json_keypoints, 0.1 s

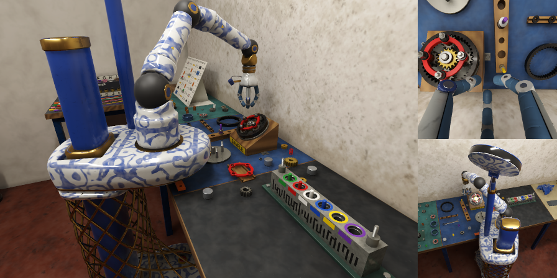R 421 385 169, 0 -1 -100, 18 98 -1, 26, tips 0 -21 146, 18 11 147, -18 10 147. Base. Camera 219 -753 509, 1 91 -41, 100 -2 -4
{"arm": {"points": [421.3, 385.9, 288.7, 416.5, 362.0, 168.9, 424.9, 407.0, 168.4], "thumb": [0.0, -21.2, 146.2], "index": [17.9, 10.5, 146.8], "middle": [-17.9, 10.4, 146.6]}, "base": [0.0, 0.0, 0.000]}

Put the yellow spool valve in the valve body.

{"arm": {"points": [418.9, 403.3, 277.4, 414.3, 380.3, 157.5, 422.6, 425.3, 157.3], "thumb": [0.0, -21.3, 146.2], "index": [18.0, 10.1, 146.8], "middle": [-18.1, 10.1, 146.6]}}
